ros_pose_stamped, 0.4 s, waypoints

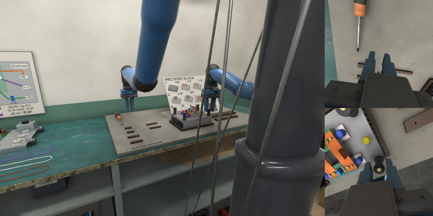R 461 -115 112, 2 1 -100, 0 -100 -1, 30. L 582 350 106, 0 0 -100, 26 -96 0, 18. Base. Camera -381 306 386, 95 -16 -28, -17 -99 -1
right_pose: {position: {x: 0.4611, y: -0.1149, z: 0.1125}, orientation: {x: -1.000, y: 0.000, z: -0.008, w: 0.003}}
right_gripper: {position: 0.0300}
left_pose: {position: {x: 0.5820, y: 0.3500, z: 0.1064}, orientation: {x: -0.991, y: -0.132, z: 0.001, w: 0.001}}
left_gripper: {position: 0.0179}
base: {forward: 0.0000, left: 0.0000, turn_left: 0.000}

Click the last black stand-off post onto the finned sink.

right_pose: {position: {x: 0.4618, y: -0.1162, z: 0.1285}, orientation: {x: -1.000, y: 0.000, z: -0.010, w: 0.003}}
right_gripper: {position: 0.0354}
left_pose: {position: {x: 0.5821, y: 0.3501, z: 0.1063}, orientation: {x: -0.991, y: -0.132, z: 0.002, w: 0.001}}
base: {forward: 0.0001, left: 0.0000, turn_left: 0.000}
